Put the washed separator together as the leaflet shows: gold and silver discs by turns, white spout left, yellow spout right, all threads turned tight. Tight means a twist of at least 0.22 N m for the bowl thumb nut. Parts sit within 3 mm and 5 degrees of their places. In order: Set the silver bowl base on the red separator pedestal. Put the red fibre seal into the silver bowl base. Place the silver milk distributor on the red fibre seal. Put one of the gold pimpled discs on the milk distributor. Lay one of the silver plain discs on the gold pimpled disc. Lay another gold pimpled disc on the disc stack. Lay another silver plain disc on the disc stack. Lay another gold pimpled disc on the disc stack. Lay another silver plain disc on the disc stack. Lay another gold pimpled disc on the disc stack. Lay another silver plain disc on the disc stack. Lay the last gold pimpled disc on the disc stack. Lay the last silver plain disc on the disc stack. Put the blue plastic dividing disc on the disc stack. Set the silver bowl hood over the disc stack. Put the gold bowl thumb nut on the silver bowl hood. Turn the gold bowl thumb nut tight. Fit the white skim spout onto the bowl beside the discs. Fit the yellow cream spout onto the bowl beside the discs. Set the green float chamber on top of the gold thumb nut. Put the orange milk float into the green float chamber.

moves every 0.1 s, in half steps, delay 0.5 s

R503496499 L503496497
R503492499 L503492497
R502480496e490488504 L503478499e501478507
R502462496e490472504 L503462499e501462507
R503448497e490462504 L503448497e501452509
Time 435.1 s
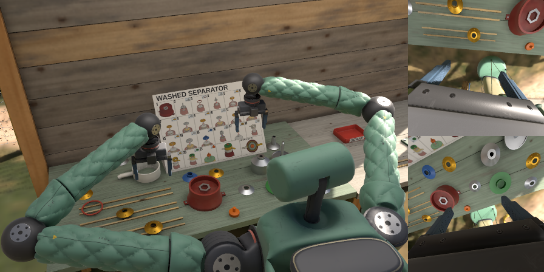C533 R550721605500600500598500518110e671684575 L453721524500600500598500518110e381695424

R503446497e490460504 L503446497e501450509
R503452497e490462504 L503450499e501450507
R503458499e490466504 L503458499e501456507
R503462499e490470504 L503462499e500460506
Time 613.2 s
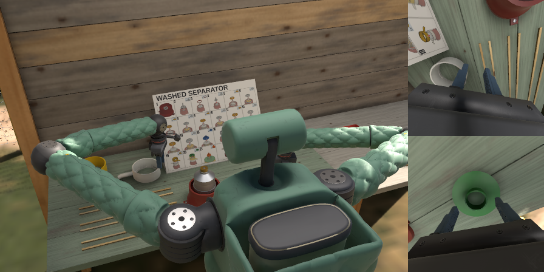C533 R588786600499600500600501503084e705707558 L443769605500600499492499400036e369688504

L489512502502498501500
hold
hold
hold
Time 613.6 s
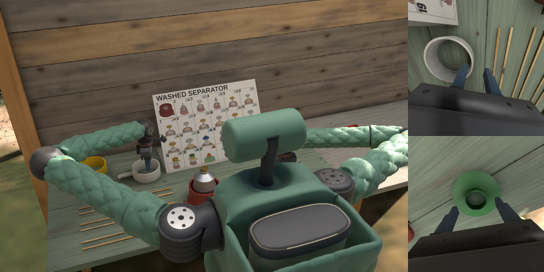C533 R588786600499600500600501503084e705706558 L428778611500600500513500401036e368692503

hold
L508500501500486500500
L518504502500472500500e516504527
L519510500500468500500e516506527
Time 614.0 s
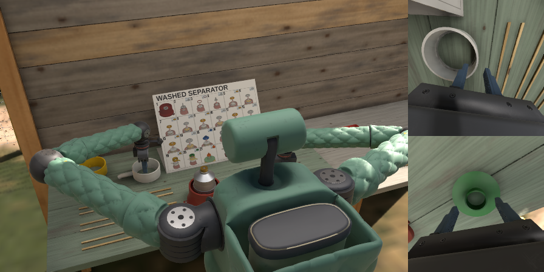C533 R588786600499600500600501503084e705706558 L427780611500600500514500401036e368693503

L515516499500470500500e511512518
L509528499501480498500e512520521
L503540499501490498500
L499538497500496500500
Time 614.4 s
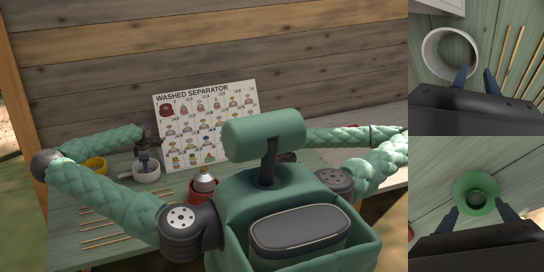C533 R588786600500600500600500503084e705707558 L429781612500600500524500403036e369693504

L499528497
L499514497
hold
hold
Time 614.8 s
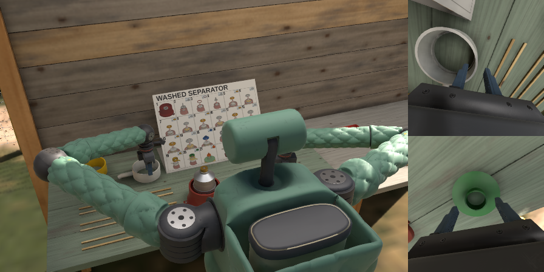C533 R588786600499600500600501503084e705707558 L431788612500600500539500408036e370695506

L499496497500500500464
hold
hold
hold
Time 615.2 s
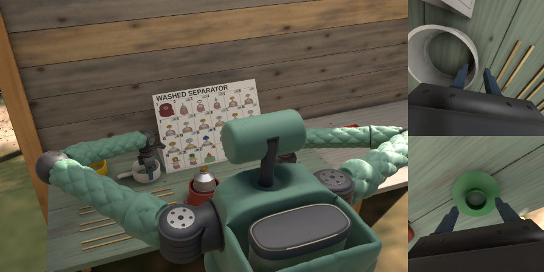C533 R588786600499600500600501503084e706707558 L431791612500600500539500408036e370697507

hold
hold
L499494497
L499474497
L501448496
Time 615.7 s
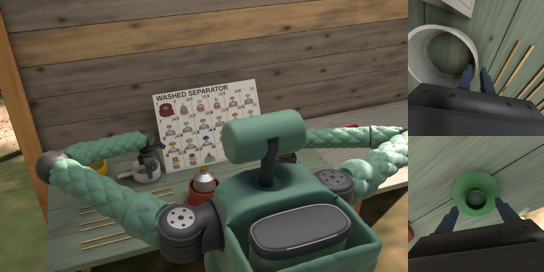C533 R588786600499600500600501503084e706707558 L431791612500600500539500408004e370697507

L507418492e501466498
L515400488502498501500e503454499
L528394480e501456496
L541398474500498500500e504460499
L552408465498498499500e509462505
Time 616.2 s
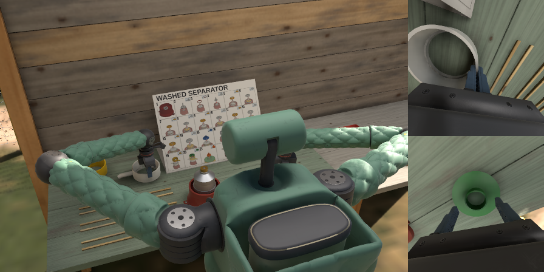C533 R588786600499600500600500503084e706707558 L431788612500600500539500408004e370695506

L565418459498498499500e510468508
L573432453500498500500e511470510
L579444449500498500500e514474515
L587456445501498498500e515478518
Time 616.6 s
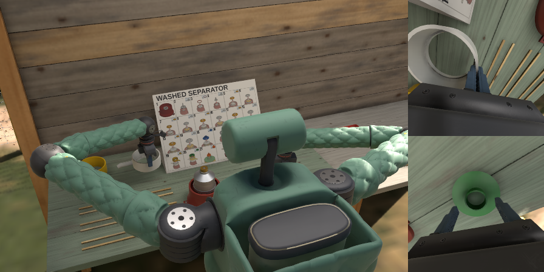C533 R588786600499600500600501503084e705706558 L437765608500600501540501408004e369685503

L590462442501498498500e519480524
L587468443500498500500e524482529
L590470442500498500500e525482532
L592470441498498499500e528478535
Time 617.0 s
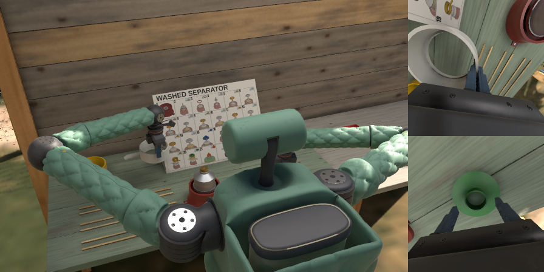C533 R588786600499600500600501503084e705706558 L452751599499600500542500409004e371677504

L590470442498496499500e533478539
L592474443e534480541
L592480441501498498500e541484546
L592490441e544484549
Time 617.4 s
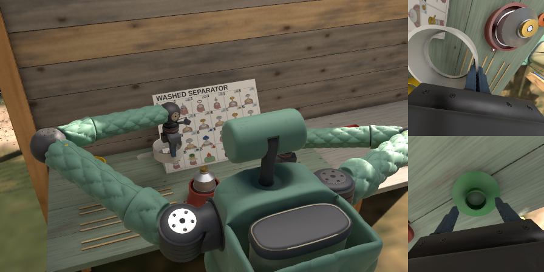C533 R588786600499600500600501503084e705706559 L469745589500600501543501410004e375672508

L587504443500498500500
L561536458
L534564476
L512574489e508542526
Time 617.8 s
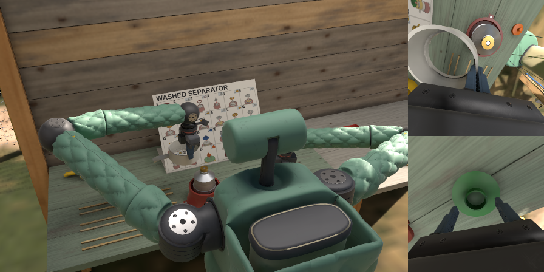C533 R588786600499600500600501503084e705706559 L491739575500600500545500411004e382666515

L501570496e507540522
L497558497e503536516
L499546496
L499538496
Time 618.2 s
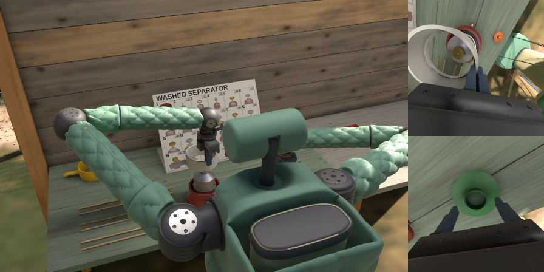C533 R588786600499600500600501503084e705706559 L505744567499600500546500411004e389667524

L501528498
L498512499
hold
hold
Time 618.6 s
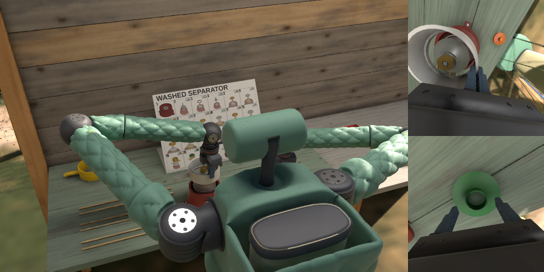C533 R588786600500600500600500503084e705706559 L505759567500600500546500411004e390674527

hold
hold
L498502499
L498508499
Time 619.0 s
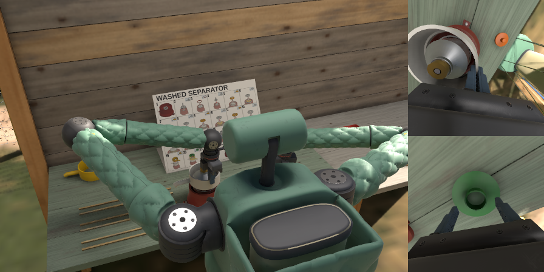C533 R588786600499600500600501503084e705707559 L506764567500600500546500411004e390677528

L498516499
L499520497
L499522497
L501518498502498501500
L501510498
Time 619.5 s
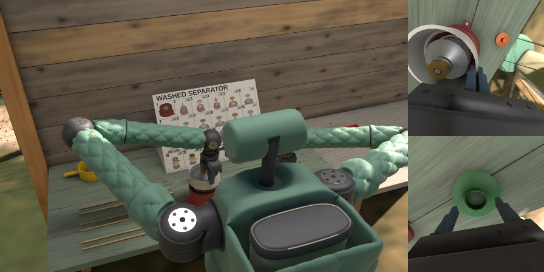C533 R588786600499600500600501503084e705707559 L506765567500600500546500411004e390677528

hold
hold
hold
hold
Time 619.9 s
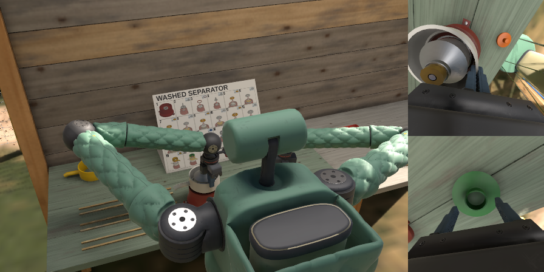C533 R588786600499600500600501503084e705707559 L506770567500600500546500411004e390681529

L499502497
L499506497e502504505
Le504504506
L499500497500500500511
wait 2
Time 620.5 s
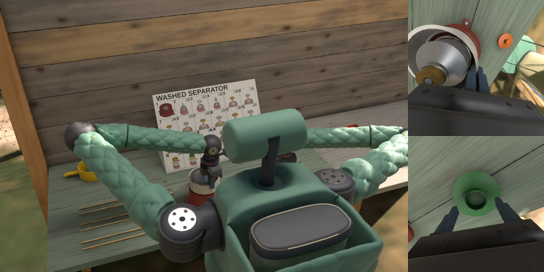C533 R588786600499600500600501503084e705707559 L506771567500600500547500412004e390681530

hold
L499492497
L499468497
L496442499
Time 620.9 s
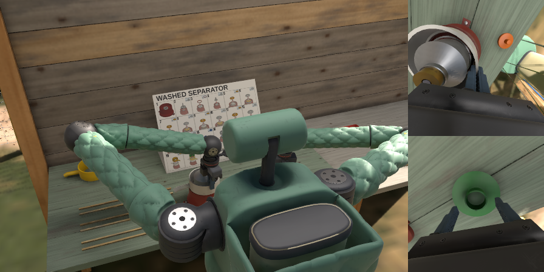C533 R588786600499600500600501503084e705706559 L506772567500600500547500412009e390681530

L480422504500506500500e485462476
L456416510500512500500e472460459
L428434519501516498500e456476443
L408462527500520500522
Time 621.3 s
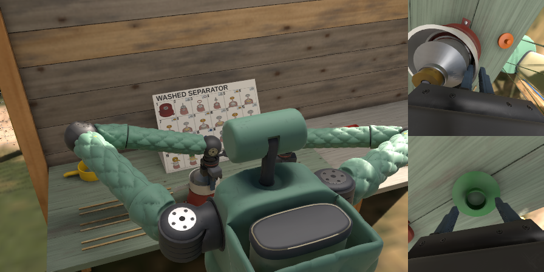C533 R588786600499600500600501503084e705706559 L506771567500600500547500412015e390680529

L396484532500522500500
L393498533500522500500
L391508532500522500500e458524445
L397512530502522501500e463522449
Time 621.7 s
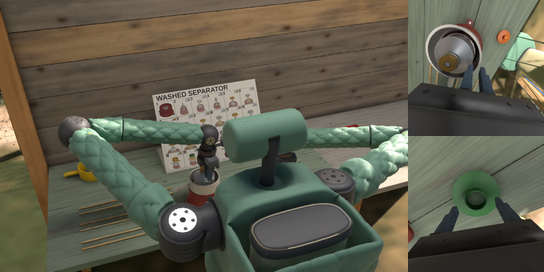C533 R588786600499600500600501503084e705706559 L500755569500600500541500409015e384672520

L394514531502522501500e468524453
L395516529499522502500e470528458
L392518530499522502500e475524462
L394518531502522501500e478524465
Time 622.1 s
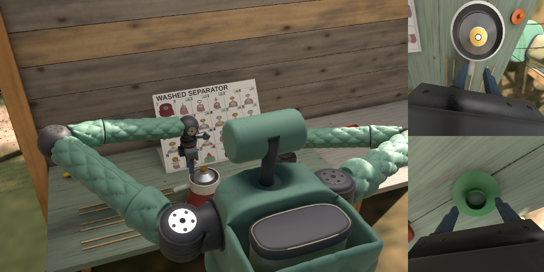C533 R588786600500600500600500503084e705706559 L478753576501600500527500404037e373675506

L396514532502522501500e483522471
L397514530502520501500e487518476
L397516530502522501500
L397514530502522501500
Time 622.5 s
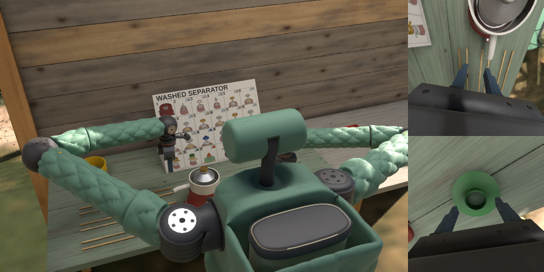C533 R588786600499600500600501503084e705706559 L456757583500600500510499401037e365680495

L397516530499522502500
L394516531499522502500e497514497
L398514532502522501500e498512499
L396514532502522501500e499514502
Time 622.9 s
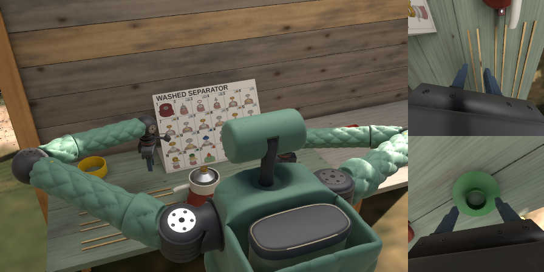C533 R588786600499600500600501503084e705706558 L433761590500600500494500400037e361683487

L394516531502522501500
L398516530502520501500
L396516532500522500500
L397516530499522502500e509514524
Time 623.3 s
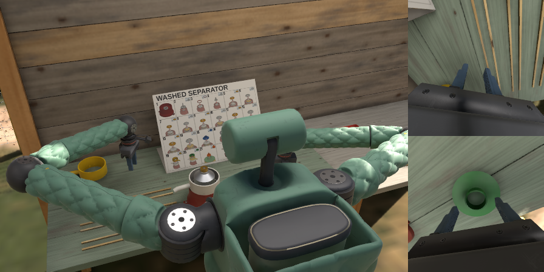C533 R588786600499600500600500503084e705706558 L411764597500600500478500403037e359687483

L398516530501522503500e511510529
L400514531502522501500
L398516530502522501500
L400518531501520503500
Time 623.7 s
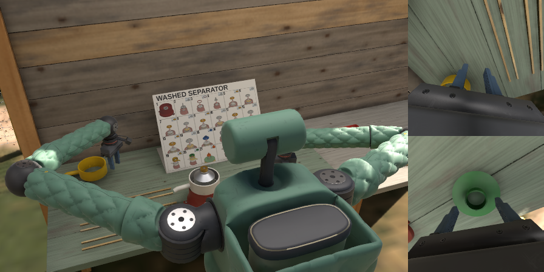C533 R588786600500600500600500503084e705707558 L389768604501600500462500407037e359690483

L411520526501518503500
L427520521500516500500e522522548
L451520515500510500500e521514543
L469516510501506503500e517516536
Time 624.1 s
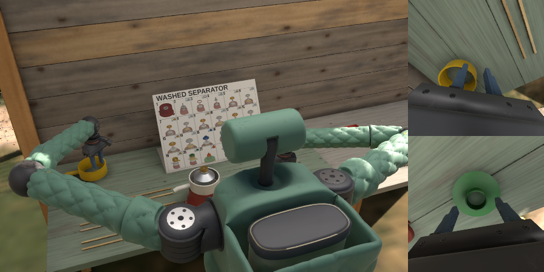C533 R588786600500600500600500503084e705706558 L367772611501600500448500415037e360693487

L486508504
L496500501
hold
hold
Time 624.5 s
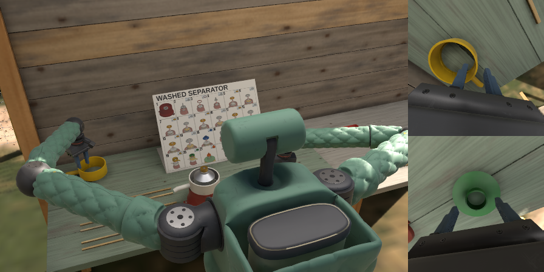C533 R588786600500600500600500503084e705706558 L349777617501600500437500422037e363697493

hold
hold
L503498499
L504498499
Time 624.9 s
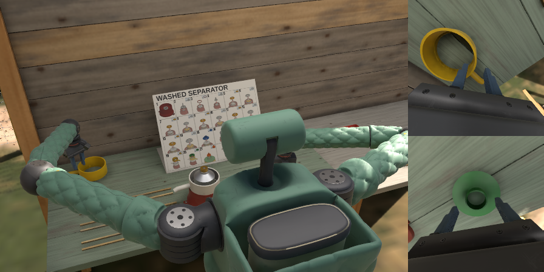C533 R588786600500600500600500503084e706707558 L346779618500600500436500423037e363698494

hold
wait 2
L498512499
L497530501
L500540500
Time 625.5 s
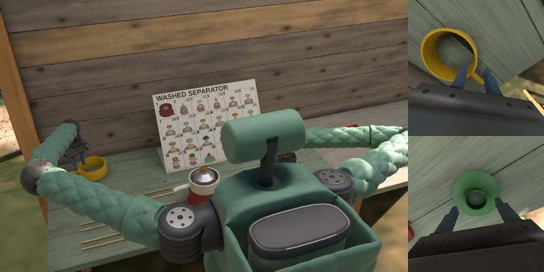C533 R588786600500600500600500503084e706707558 L346780618500600500436500423037e363698494

L499534497
L499528497
L501520498
L501508498
hold
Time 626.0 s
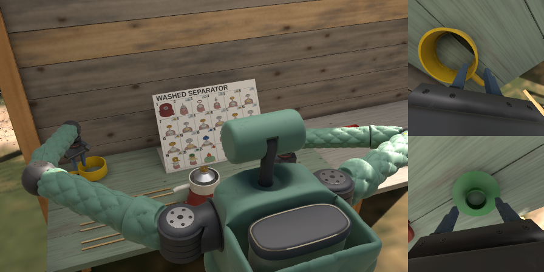C533 R588786600500600500600500503084e706707558 L346784619500600500436500423037e364701496

hold
L501498496500500500464
hold
hold
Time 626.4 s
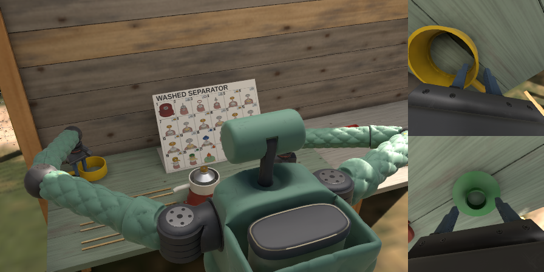C533 R588786600500600500600500503084e706707558 L346790619500600500436500423037e364703496

L501496498
hold
hold
L501492498
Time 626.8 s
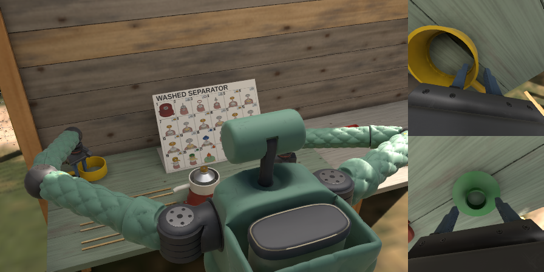C533 R588786600500600500600500503084e706707558 L346791619500600500436500423027e364703496

L505472498e508490513
L514450496500498500500e506482508
L532438494500484500500e503476503
L548444491501472498500e501480503
